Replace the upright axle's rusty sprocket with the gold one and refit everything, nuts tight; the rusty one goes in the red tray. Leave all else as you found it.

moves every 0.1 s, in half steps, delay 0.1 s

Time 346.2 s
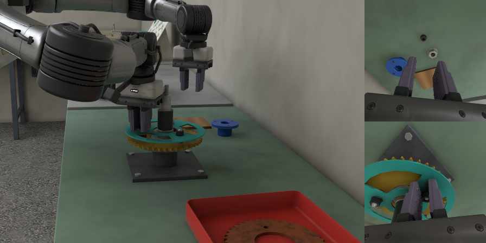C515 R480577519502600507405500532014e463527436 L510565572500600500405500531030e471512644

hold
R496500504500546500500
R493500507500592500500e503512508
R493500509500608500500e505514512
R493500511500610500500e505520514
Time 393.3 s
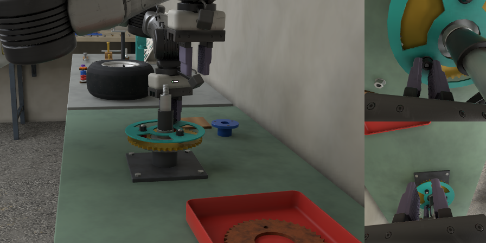C515 R509537477500600500405500470023e452511422 L497577540502600493404500473014e475522621

L512500499500610500500e503490490
L512500497500610500500e503488488
L510500495500610500500e504490479
L509500493500610500500
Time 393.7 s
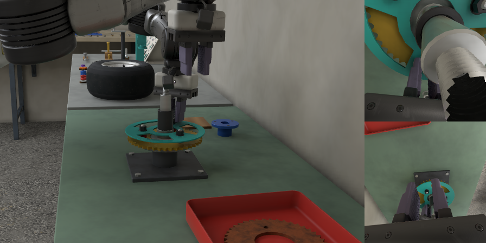C515 R509537477500600500405500470023e452511422 L499577539496600494416500554014e476520619

L507500491500610500500
L505500491500602500510
L503500494500564500509
hold
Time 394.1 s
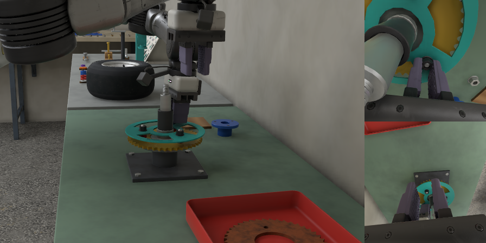C515 R509537477500600500405500470023e452511422 L501577538493600498477500597014e476520614

hold
hold
hold
L500500502500492500500
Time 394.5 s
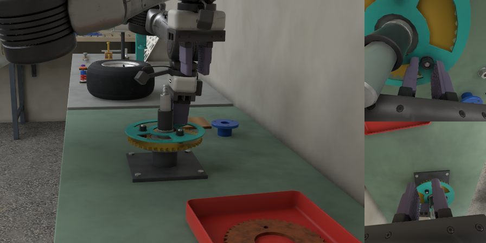C515 R509537477500600500405500470023e452511422 L501577537493600499480500598023e476520614

L498500504500454500500e499496512
L497500508500412498500
L493500511500394498500
L491500509500392500500e498506520
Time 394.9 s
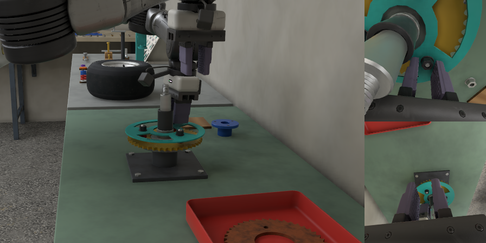C515 R509537477500600500405500470023e452511422 L500577539495600496440500580023e476521618

L490500505500390500500e498502518
L490500503500390500500e498500516
L490500501498390500500
L490500499500390500500
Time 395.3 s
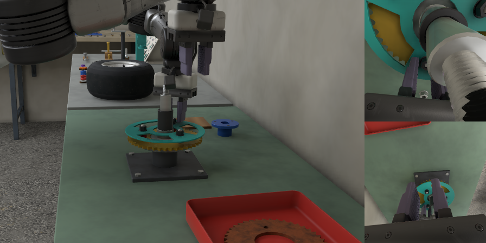C515 R509537477500600500405500470023e452511422 L498577540500600493400501509023e475521621

L488500497500390502500
L489500495498398500484e500506496
L496500496500436500500
L498500498500478500500
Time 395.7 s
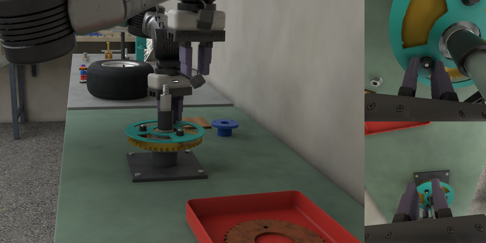C515 R509537477500600500405500470023e452511422 L496577539505600495422500437023e475523621

hold
hold
hold
L500500500500508500500
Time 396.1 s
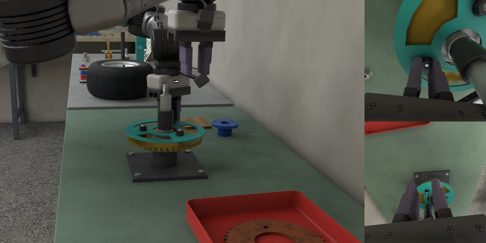C515 R509537477500600500405500470023e452511422 L496577539505600495425500434014e475523621

L504500504500546500500
L509500505500588500500
L510500503500606500500
L510500501500610500500
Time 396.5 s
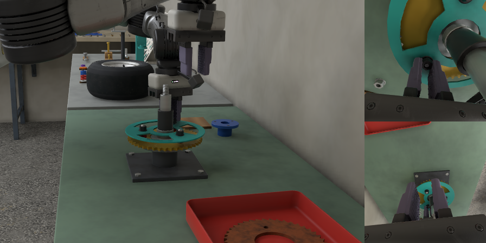C515 R509537477500600500405500470023e452511422 L497577540502600493404500473014e475522621

L512500499500610500500e503486492
L512500497500610500500
L510500495500610500500
L509500493500610498500
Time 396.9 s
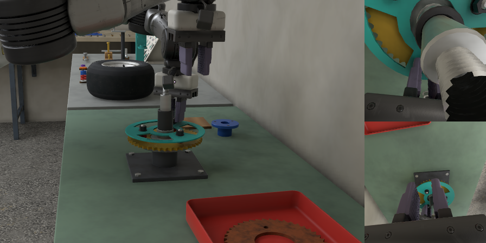C515 R509537477500600500405500470023e452511422 L499578539496600494416500554014e476520619

L507500491500610498500
L505500491500602500510e503488476
L503500494500564500509e502490484
hold
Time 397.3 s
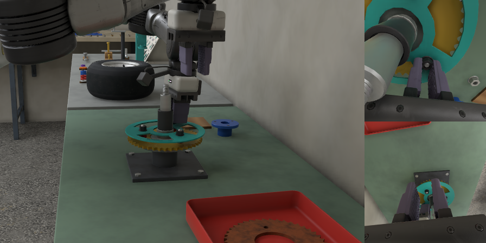C515 R509537477500600500405500470023e452511422 L501578538493600498477500597015e476519614

hold
L500500502500492498500
L498500504500454500500
L495500509500412500500
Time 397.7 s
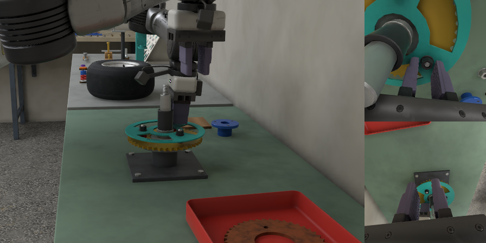C515 R509537477500600500405500470023e452511422 L501577538493600498474500597023e476520615

L493500511500394500500e498504522
L493500509500390500500e498498522
L492500505500390500500
L490500503500390500500
